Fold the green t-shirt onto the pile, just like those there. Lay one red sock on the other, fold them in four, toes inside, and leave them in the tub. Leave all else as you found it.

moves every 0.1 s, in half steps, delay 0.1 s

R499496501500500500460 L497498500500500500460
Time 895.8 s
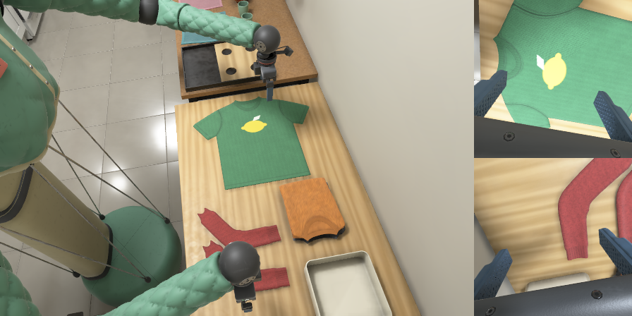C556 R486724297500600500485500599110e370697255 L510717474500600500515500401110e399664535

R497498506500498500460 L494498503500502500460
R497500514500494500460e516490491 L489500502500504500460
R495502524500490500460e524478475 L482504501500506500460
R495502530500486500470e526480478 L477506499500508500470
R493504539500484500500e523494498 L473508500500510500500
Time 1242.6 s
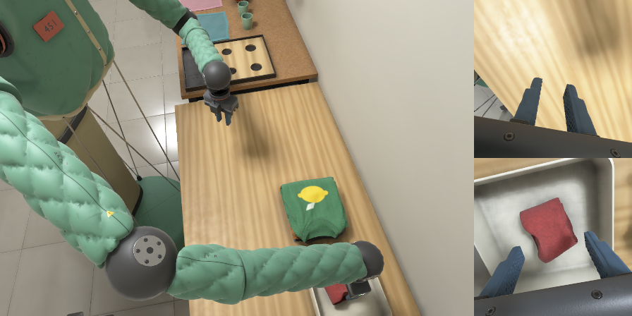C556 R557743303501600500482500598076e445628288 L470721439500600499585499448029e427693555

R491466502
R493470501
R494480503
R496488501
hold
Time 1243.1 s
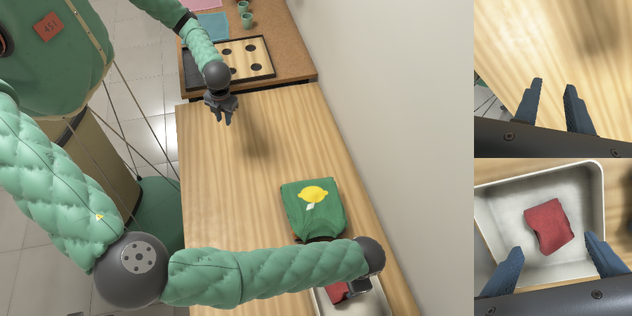C556 R556736303501600500482500598076e443623284 L470721439500600499585499448029e427693555

hold
R499496501499504501500
R499494501499508501500
R499494501499510499500
R500494503499512499500
R498494504500514500500
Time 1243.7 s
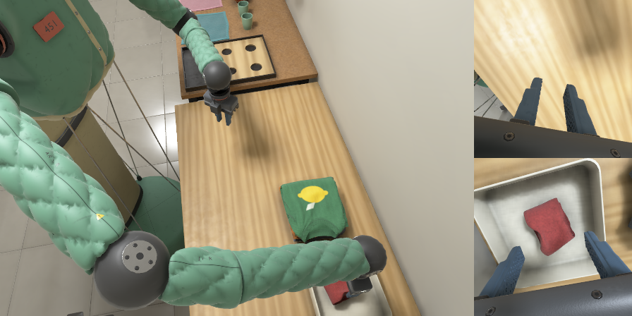C556 R556736303501600500486500599076e444623284 L470721439500600499585499448029e427693555

R500494503499516501500
R500496503497520500500
R501496507497522500500
R500494506497524500500
R501494504497526500500e522506526
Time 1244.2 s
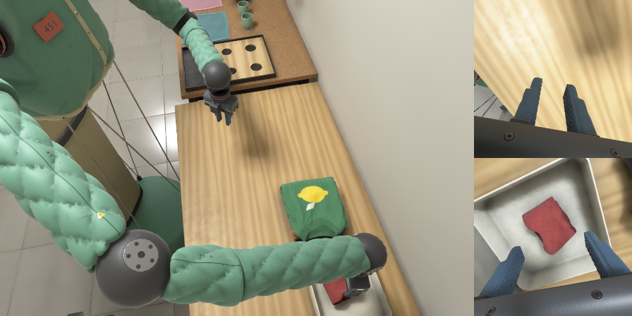C556 R557736304500600498503502600076e444623285 L470721439500600499585499448029e427693555

R501494504497528500500
R504494507497532500500
R501496507497534500500
R501496504497534500500
R501494504497534500500
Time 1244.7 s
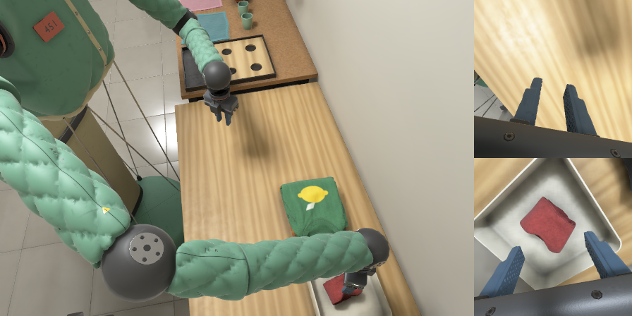C556 R558735305499600496531504595076e446622287 L470721439500600499585499448029e427693555

R503494506497534500500
R503494506497534500500e521508532
R503496506497536500500
R503494506497536500500
R501498507496534501500
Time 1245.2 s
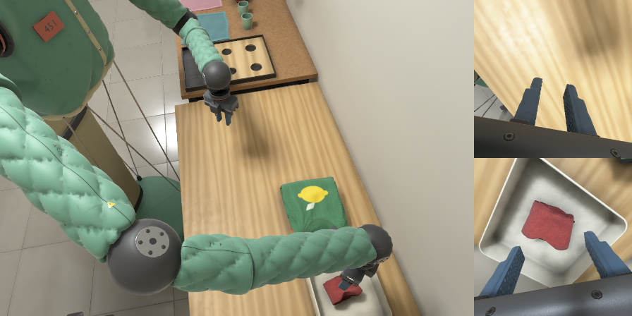C556 R559735306497600494560507580076e448622289 L470721439500600499585499448029e427693555

R501496504494534500500
R501496504494534500500
R503496503494534497500e524508532
R504496504492534497500
R503496506492532497500
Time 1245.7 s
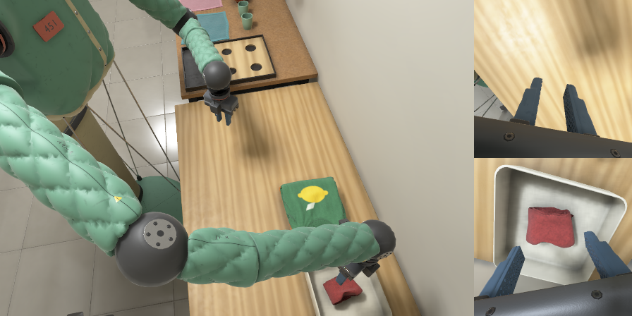C556 R560735307495599491582509556076e451622292 L470721439500600499585499448029e427693555

R503498506493534498500
R501498501493534498500
R501498504492534497500
R501498504492534497500
R503498506493534498500
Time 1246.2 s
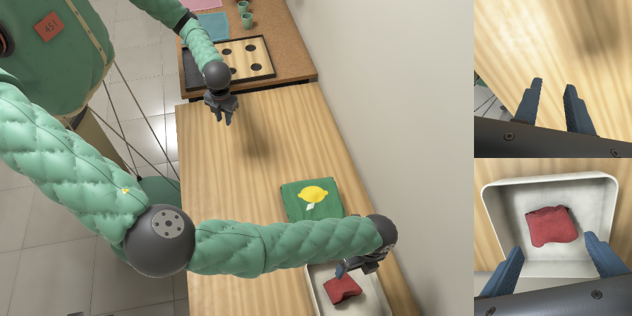C556 R562735308493599485596510526076e453623296 L470721439500600499585499448029e427693555

R501498504493534498500e524514543
R501498504492532497500
R504498504492532497500
R503498506492534497500
R501498501492534497500
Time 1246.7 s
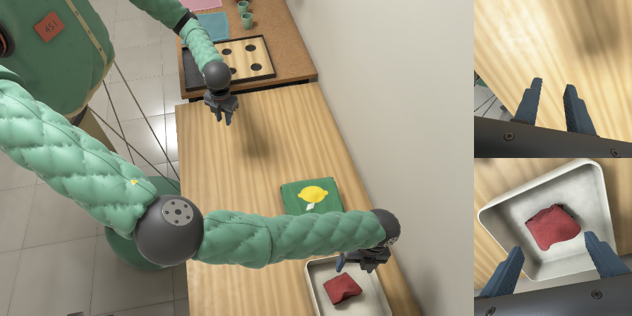C556 R564736310490598481599509491076e457624302 L470721439500600499585499448029e427693555

R501500504493534498500
R501500504494532497500
R501500504494532497500e523518552
R501498501493530498500
R501498504493528498500
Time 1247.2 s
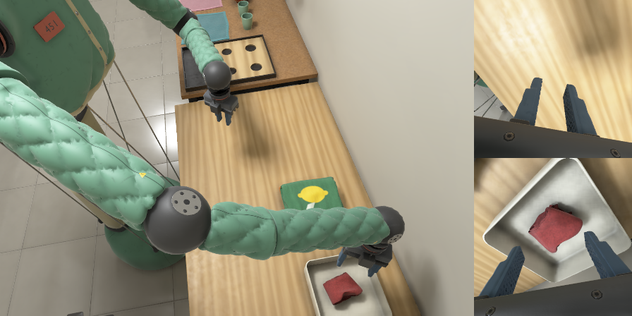C556 R564737310486597479593506463076e459625306 L470721439500600499585499448029e427693555

R498500504494524497500
R500498503494522497500
R500496503496520498500
R499498501496518498500
R499498501496514498500
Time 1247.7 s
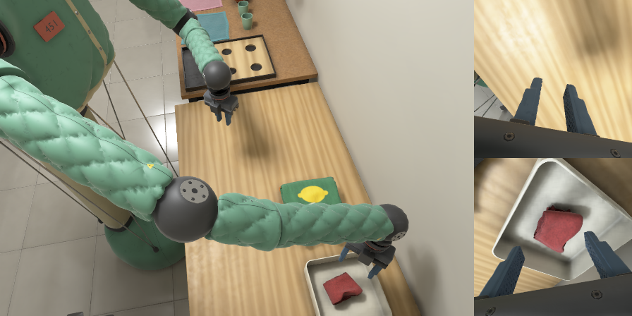C556 R566737311482596477582502443076e461627311 L470721439500600499585499448029e427693555

R499498501497512500500
R496498501497510500500
R496498501499508499500
hold
hold
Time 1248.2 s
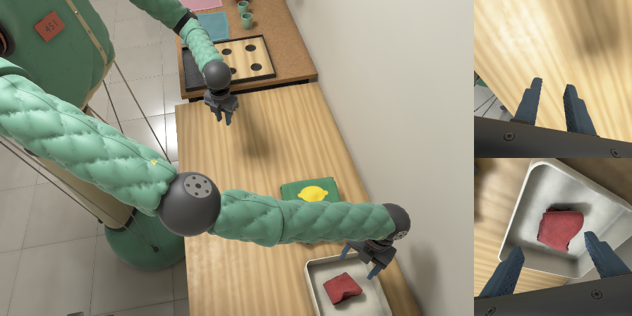C556 R566738312480595477575500434076e462628314 L470721439500600499585499448029e427693555

hold
hold
hold
R496498498
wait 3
R493488501501498499500
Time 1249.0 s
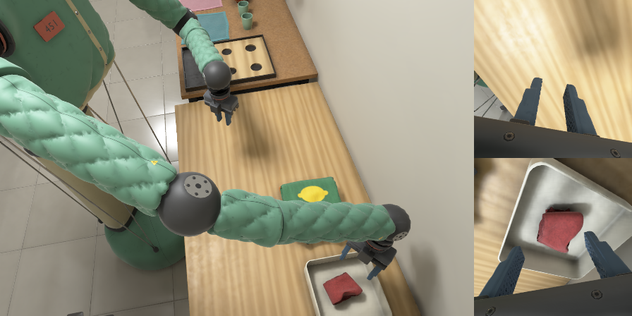C556 R566738311480595477575500434076e462628314 L470721439500600499585499448029e427693555

R491480505504494499500
R490470507506490497500
R487464509507486496500e495482480
R482456513512484495500e493476469
R479456519514482495500
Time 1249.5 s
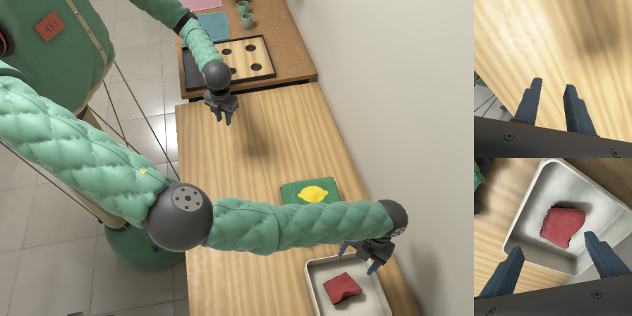C556 R564732313485597480581501441076e460623306 L470721439500600499585499448029e427693555

R476456525516478494500
R469462531516474494500
R462468535514474495500
R457474542510472496500
R451478548507472496500e484490477
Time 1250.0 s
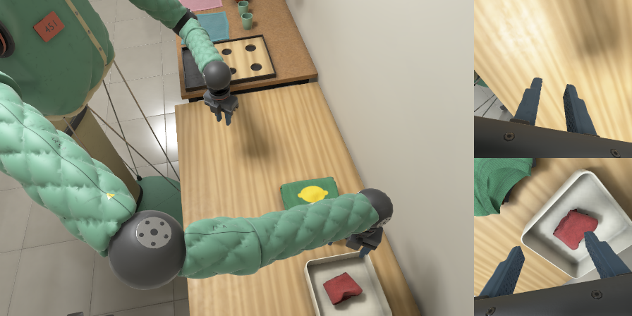C556 R556723322493599490592502460076e451616290 L470721439500600499585499448029e427693555

R444480554506472497500e487488480
R441484557507472499500
R437486561509472498500
R435486560509472498500
R437490561506472497500e490498490
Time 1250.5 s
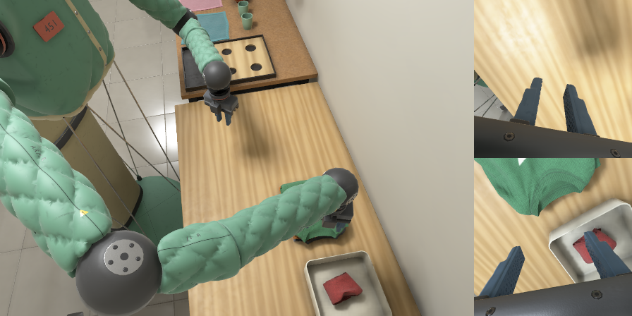C556 R541719337498600495599501487076e443612280 L470721439500600499585499448029e427693555

R437494561506472497500
R438494560506472497500
R440496556506474500500
R440498556503474500500e504502504
R437498556500474500500
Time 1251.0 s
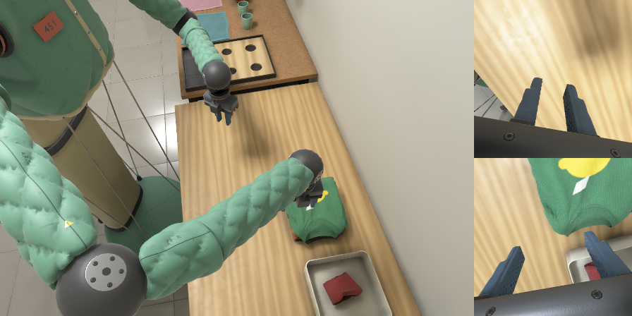C556 R525718353501600500599499513076e439611275 L470721439500600499585499448029e427693555

R440496553500476500500
R440500550500476503500
R442500549499476501500
R447498546500478500500e511504512
R455496539500482500500e511502512
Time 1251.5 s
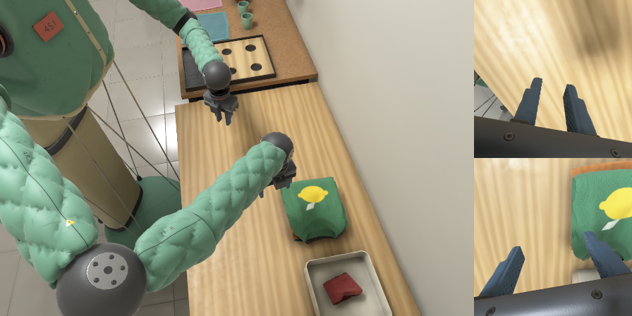C556 R509718367501600499594499535076e439611275 L470721439500600499585499448029e427693555

R462496532500484500500e510504510
R465498527501486501500e508504509
R475498520501490501500
R481498515500494500500
R488498508
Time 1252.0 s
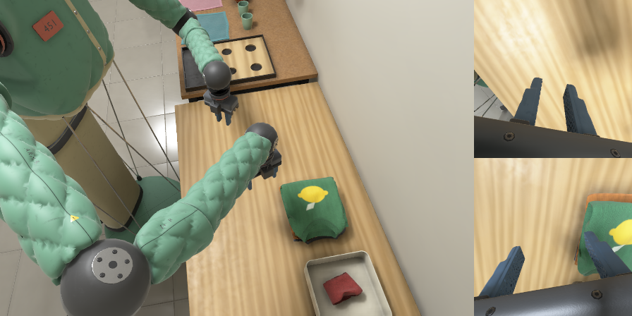C556 R501718374501600500588500547076e440611276 L470721439500600499585499448029e427693555

R494496503500498500500
hold
hold
hold
hold
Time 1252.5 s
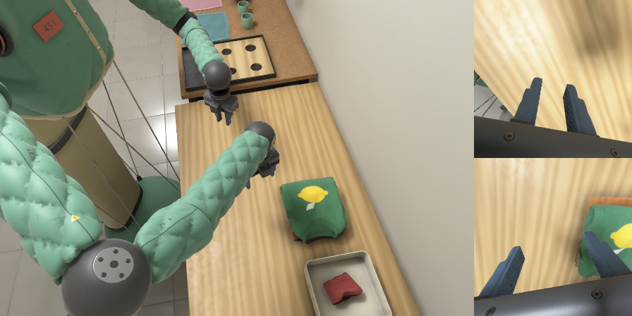C556 R500718375501600500588500548076e440611276 L470721439500600499585499448029e427693555

hold
hold
hold
hold
hold
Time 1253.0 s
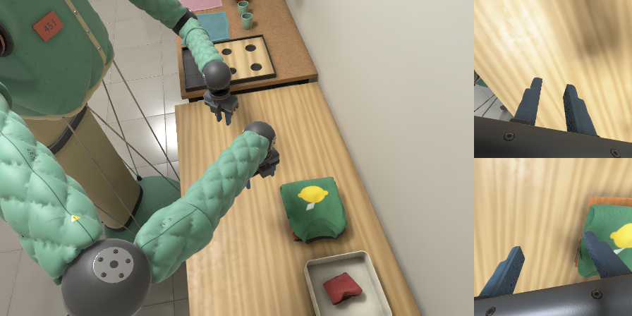C556 R500718375501600500588500548076e440611276 L470721439500600499585499448029e427693555

done
